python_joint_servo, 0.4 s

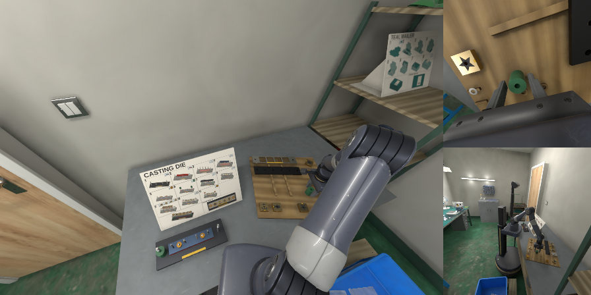R joints 30 55 81 -1 44 -127, 489 -245 41, -1 -1 -100, 99 14 -1, 46. Torso joints 537. Base. Head 9 45. Camera 22 165 765, 70 11 -71, 16 -99 0
arm.servo_j([0.516, 0.957, 1.410, -0.011, 0.775, -2.221])
arm.gripper.move(0.046)
torso.move(0.537)
base.move(0.000, 0.000, 0.000)
head.move(0.156, 0.785)

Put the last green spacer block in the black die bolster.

arm.servo_j([0.516, 0.958, 1.407, -0.011, 0.779, -2.220])
arm.gripper.move(0.001)
